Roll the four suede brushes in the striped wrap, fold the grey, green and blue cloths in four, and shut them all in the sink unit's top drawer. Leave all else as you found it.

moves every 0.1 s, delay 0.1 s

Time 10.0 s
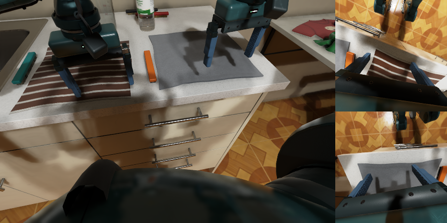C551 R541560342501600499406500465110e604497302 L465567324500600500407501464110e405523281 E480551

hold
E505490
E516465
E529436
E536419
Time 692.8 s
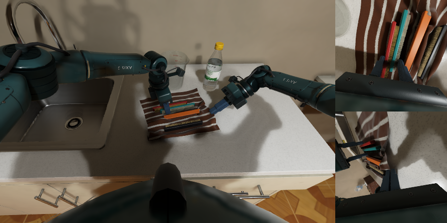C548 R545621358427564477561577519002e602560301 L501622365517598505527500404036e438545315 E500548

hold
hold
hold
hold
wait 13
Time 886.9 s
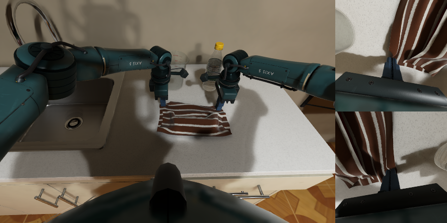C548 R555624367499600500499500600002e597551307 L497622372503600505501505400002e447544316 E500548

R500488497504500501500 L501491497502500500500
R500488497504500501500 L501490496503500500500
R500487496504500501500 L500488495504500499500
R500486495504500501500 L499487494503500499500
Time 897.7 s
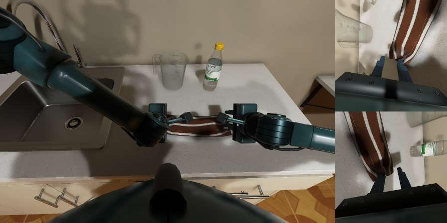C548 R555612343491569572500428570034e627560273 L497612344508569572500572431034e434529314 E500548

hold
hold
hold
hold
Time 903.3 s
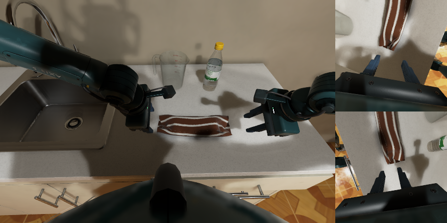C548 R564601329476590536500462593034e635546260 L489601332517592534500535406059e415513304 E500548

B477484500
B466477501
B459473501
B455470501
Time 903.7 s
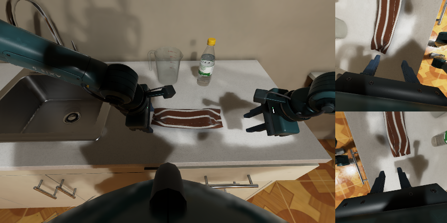C548 R564600329476590536500462593034e635546260 L489601332517592534500535406059e415513304 E500548

B455470501
B459473501
B467478500
L499501501499500500500 B478485500
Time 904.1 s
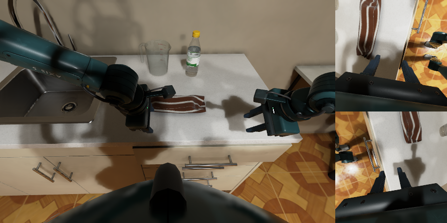C548 R564600329475590537500462592034e635546261 L489600333517592535500535406059e414513305 E500548

B489493500
hold
hold
hold
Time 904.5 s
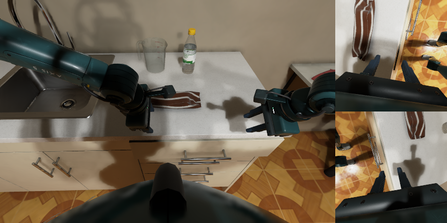C548 R564600329476590537500462593034e635546260 L489601332517593534500534406059e415513304 E500548

hold
hold
hold
hold
R499507497503499502500
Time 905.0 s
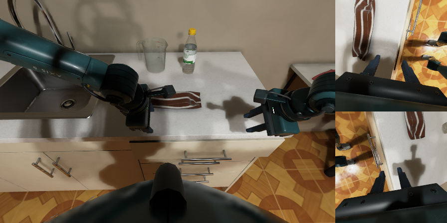C548 R564600329476590536500462593034e635546260 L489601332517593534500534406059e415513304 E500548

R498514493506498504500
R497519490509497506500
R496520489510496507500
R497513493506497504500
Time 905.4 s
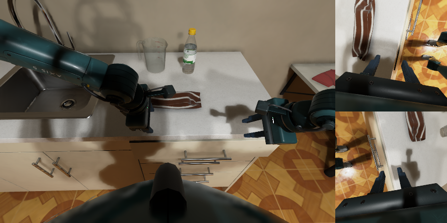C548 R563608325466582546499451587034e637546252 L489601332517593534500534406059e415513304 E500548

R499504498502499501500e500503495
Re500505497
hold
Re499506498
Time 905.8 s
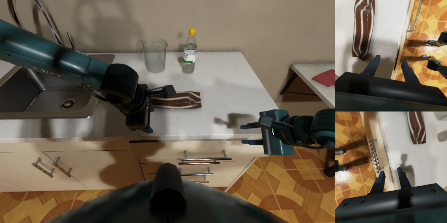C548 R563609324465581547499450587034e637547250 L489601332517593534500534406059e415513304 E500548

hold
Re500506497
Re500507497
Re499509497
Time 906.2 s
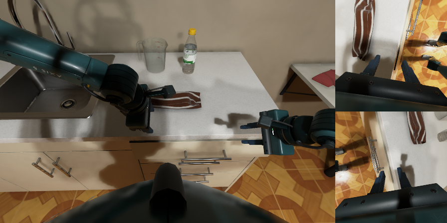C548 R563609324465581547499450587034e637550249 L489601332517593534500534406059e415513304 E500548

Re499509497
Re499510496
Re498511497
Re498513496
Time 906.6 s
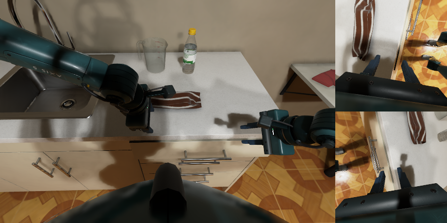C548 R563609324465581547499450587034e636554248 L489601332517593534500534406059e415513304 E500548

R499500500e497516495
Re496519494
Re494523493
Re492527492
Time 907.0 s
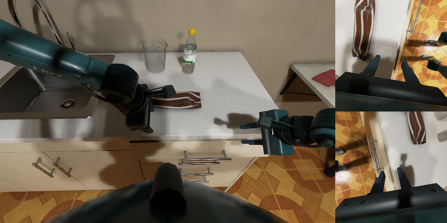C548 R562609324465581547499450587034e634563245 L489601332517593534500534406059e415513304 E500548

Re489531492
Re486534492
Re483535492
Re480536492
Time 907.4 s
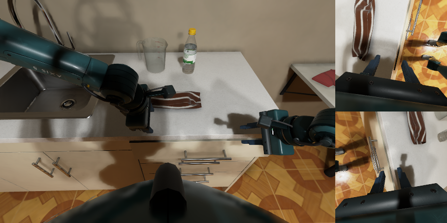C548 R563609324465581547499450587034e629577241 L489601332517593534500534406059e415513304 E500548

Re477537494
Re474536495
Re472534497
R499503499501499501497e471530493
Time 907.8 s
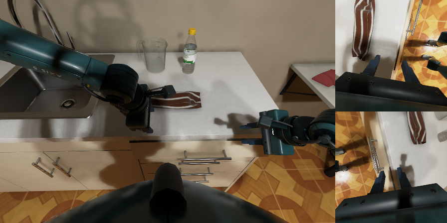C548 R563609324465581547500450587034e617593239 L489601332517593534500534406059e415513304 E500548

R497513495506498503500e477521474
R495524491510497505500e482511456
R494527490512497505500e483505453
R494528492513497504500e482502458
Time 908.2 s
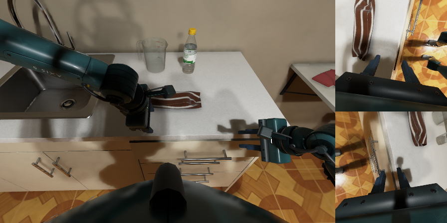C548 R561616322459574553500441581031e608599223 L489601332517593534500534406059e415513304 E500548

R494530495513498503500
R492532497512499502500
R490535497512499501500
R490536497513499500500
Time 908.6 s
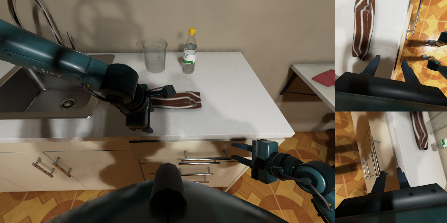C548 R558630319454560565500427568031e601600210 L489601332517593534500534406059e415513304 E500548

R491534497512499500500
R491531497511500501500
R493525498509500500500
R495518498506500500500
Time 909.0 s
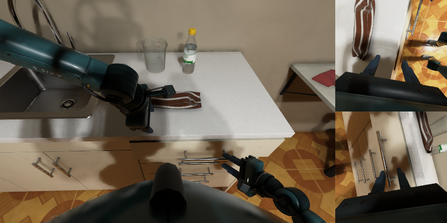C548 R553646318453547575500415553031e601599209 L489601332517593534500534406059e415513304 E500548

R498509499503500500500
R500503500
hold
hold
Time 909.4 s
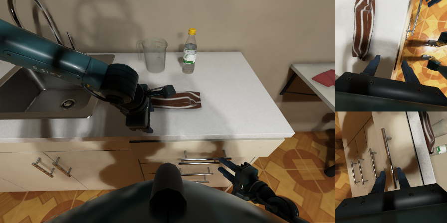C548 R552649318453545576500414550031e603598210 L489601332517593534500534406059e415513304 E500548

hold
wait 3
R499501503
R498502506
R497504508
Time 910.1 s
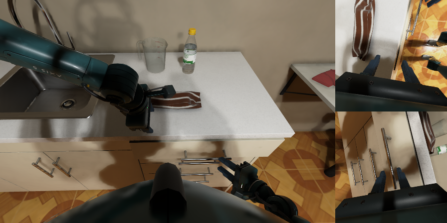C548 R552649319453544576500414550031e602599211 L489601332517593534500534406059e415513304 E500548

R497505508
R497505509
R497506510
R496506510
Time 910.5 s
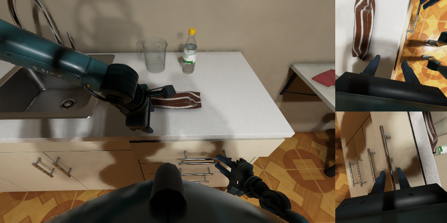C548 R550651323453545576500414550031e601602215 L489601332517593534500534406059e415513304 E500548

R496505509
R498504507
R499503505
R499502502
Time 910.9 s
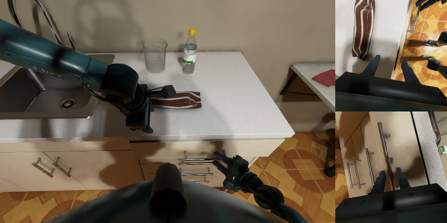C548 R549653326453545576500414550031e599604218 L489601332517593534500534406059e415513304 E500548

hold
hold
hold
R500500500500500500495
hold
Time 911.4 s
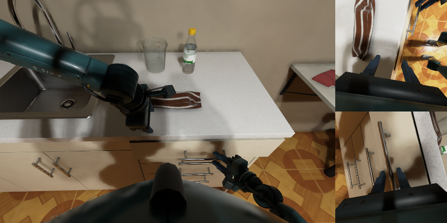C548 R549653327453545576500414550031e599604218 L489601332517593534500534406059e415513304 E500548

hold
R500500500500500500495
hold
R500500500500500500495
